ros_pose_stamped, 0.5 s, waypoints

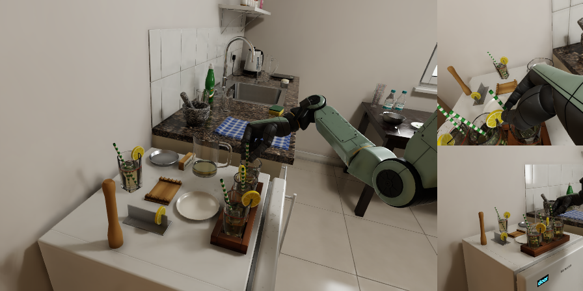R 481 -217 161, 19 74 -64, 96 -27 -2, 0, tips 20 45 149, 22 67 151, 8 53 81, -13 50 72. Camera 407 459 527, 22 -87 -45, -95 -29 9
pose: {position: {x: 0.4812, y: -0.2172, z: 0.1606}, orientation: {x: -0.723, y: -0.545, z: -0.331, w: 0.266}}
gripper: {position: 0.0000}
thumb: {thumb_x: 0.0197, thumb_y: 0.0450, thumb_z: 0.1487}
index: {index_x: 0.0217, index_y: 0.0671, index_z: 0.1506}
middle: {middle_x: 0.0081, middle_y: 0.0526, middle_z: 0.0810}
ring: {ring_x: -0.0135, ring_y: 0.0498, ring_z: 0.0719}

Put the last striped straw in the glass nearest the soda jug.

pose: {position: {x: 0.4798, y: -0.2225, z: 0.1453}, orientation: {x: -0.724, y: -0.545, z: -0.330, w: 0.264}}
gripper: {position: 0.0002}
thumb: {thumb_x: 0.0208, thumb_y: 0.0493, thumb_z: 0.1475}
index: {index_x: 0.0218, index_y: 0.0628, index_z: 0.1493}
middle: {middle_x: 0.0081, middle_y: 0.0530, middle_z: 0.0817}
ring: {ring_x: -0.0135, ring_y: 0.0498, ring_z: 0.0723}
